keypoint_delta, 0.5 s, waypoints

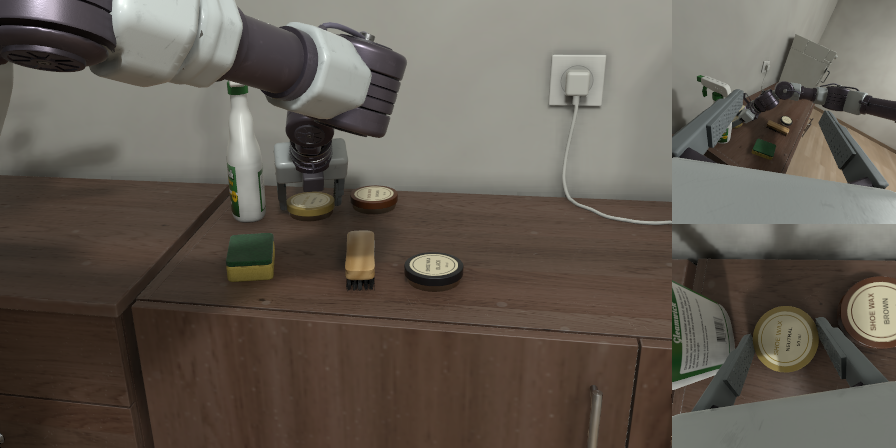R -63 492 1226, -7 81 58, 99 0 12, 80. L -347 133 1026, 98 10 17, 18 -10 -98, 104. Camera 514, -2 40 92, 100 4 0

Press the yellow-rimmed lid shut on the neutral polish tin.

R500501503515503496486504493 L502501504499500499499500499
